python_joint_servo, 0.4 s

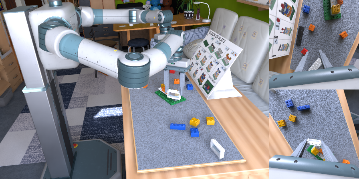R joints 78 46 -80 106 -98 93 3, 590 -252 102, 0 0 -100, -83 56 0, 63. L joints 81 29 -79 97 -98 97 1, 621 124 125, 0 0 -100, -92 -40 0, 43. Torso joints 711. Base. Camera 359 -1202 630, 4 88 -47, 100 -8 -6
right.servo_j([1.367, 0.802, -1.401, 1.854, -1.702, 1.627, 0.055])
right.gripper.move(0.063)
left.servo_j([1.409, 0.511, -1.386, 1.702, -1.704, 1.688, 0.012])
left.gripper.move(0.043)
torso.move(0.711)
base.move(0.000, 0.000, 0.000)

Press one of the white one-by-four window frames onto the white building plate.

right.servo_j([1.403, 0.639, -1.386, 1.847, -1.676, 1.687, 0.683])
right.gripper.move(0.053)
left.servo_j([1.407, 0.512, -1.387, 1.702, -1.706, 1.686, 0.012])
torso.move(0.712)
